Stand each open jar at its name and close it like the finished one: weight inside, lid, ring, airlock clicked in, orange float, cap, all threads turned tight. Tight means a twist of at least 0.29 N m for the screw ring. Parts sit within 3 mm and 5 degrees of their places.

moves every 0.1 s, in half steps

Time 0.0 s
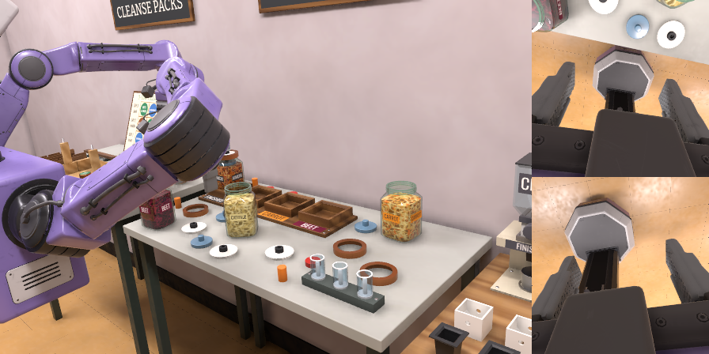C517 R455576492500600500572500431094e469532410 L431569587500600500572500431094e358512545

hold
R500496500 L500496500
R500484500e500484500 L500484500e500484500
R500468500e500466500 L500468500e500466500
R498450499e500450500 L500450500e500452500
R498438499e497444501 L498438499e500448500
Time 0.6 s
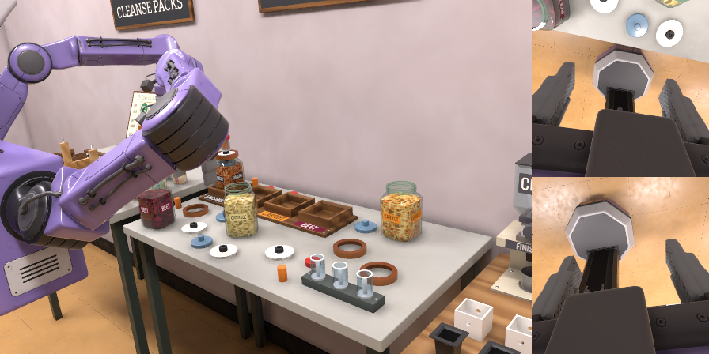C517 R455571492500600500572500431094e469527410 L431564587500600500572500431094e358507545

R498438499e497444501 L498438499e500448500
R500442500e498446499 L500442500e500448500
R500450500e500450500 L500450500e500448500
R502450501e500450500 L500452500e500450500
R500452500e500452500 L500452500e500450500
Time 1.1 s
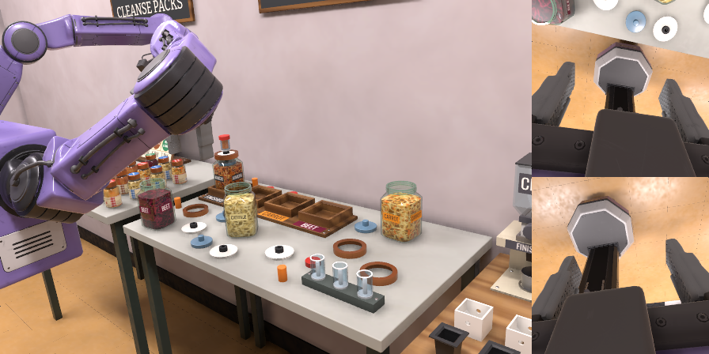C517 R455558492500600500573500431094e469515410 L431551587500600500572500431094e358495545

R500450500e500450500 L500450500e500450500
R498454499e502452501 L500452500e500450500
R500464500e504456500 L500464500e500450500
R500478500 L500480500
R500492500
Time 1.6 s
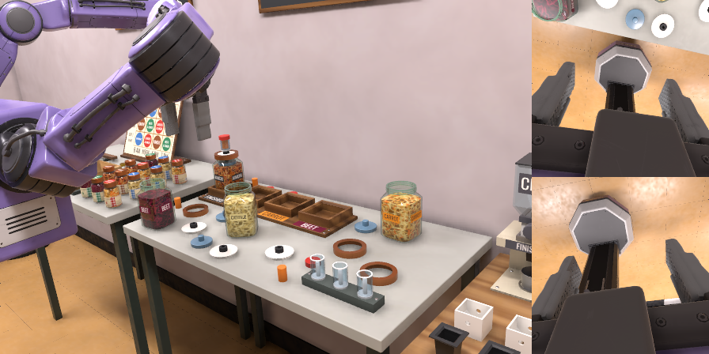C517 R455549492500600500572500431094e469505410 L431542587500600500572500431094e358485545

hold
hold
hold
hold
L498498499 B502500502
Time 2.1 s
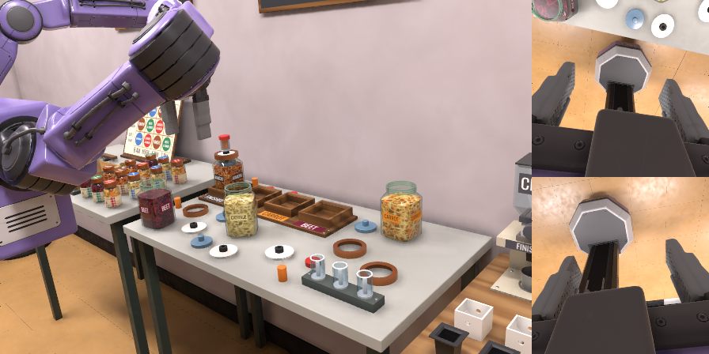C517 R455549492500600500573500431094e469505410 L431542587500600500572500431094e358485545

B510500509
B522500521
L503504508 B535501533
L505508515 B546502544
R505502515 B556503552
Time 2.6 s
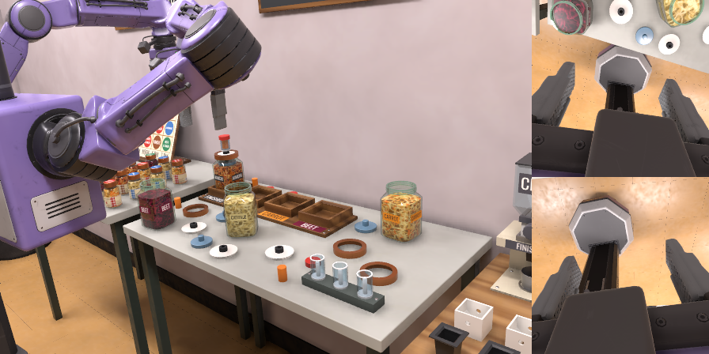C517 R462549515500600500580500440094e482505431 L427542607500600500580500439094e359484555

B562503556
L497500503 B564503558
B563503559
B560503557
B554503551
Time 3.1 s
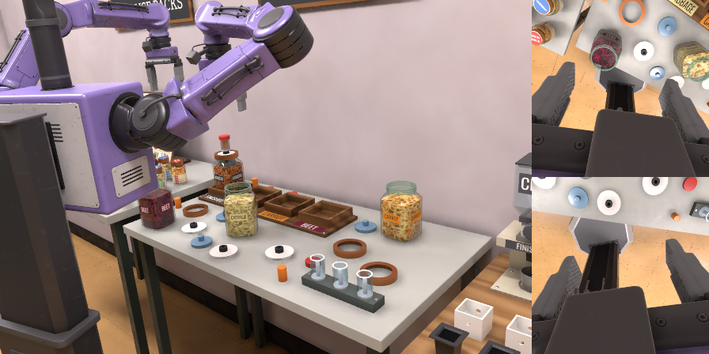C517 R468549564500600500591500458094e506505486 L415542646500600500591500458094e359484581

B546502542
B535502531
B523501520
L500494489
R499496487 L503494488
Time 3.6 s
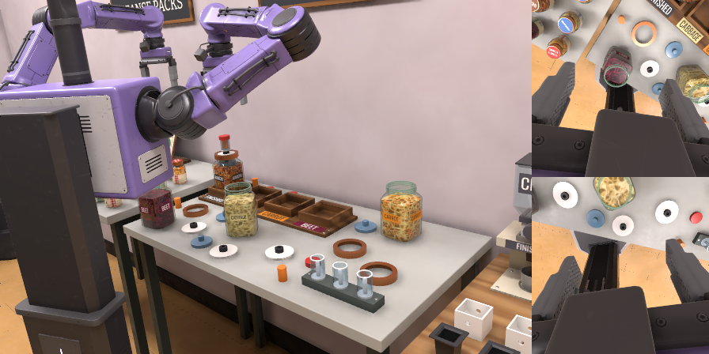C517 R468549585500600499594500466094e513505514 L408542662500600499594500466094e358484594

hold
hold
R500502504
L499504508
hold
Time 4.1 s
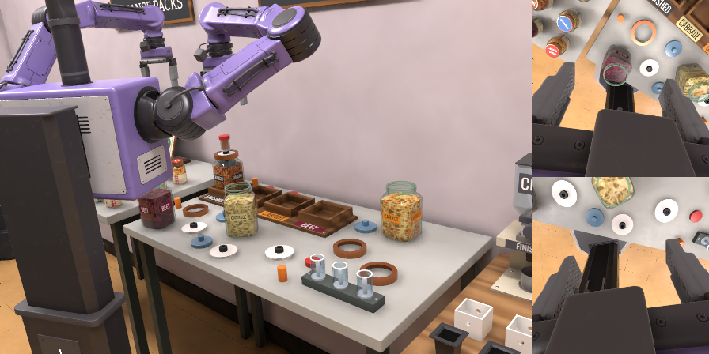C517 R468549584500600500594500465094e513505513 L408542661500600500594500465094e358484593

hold
hold
hold
hold
hold
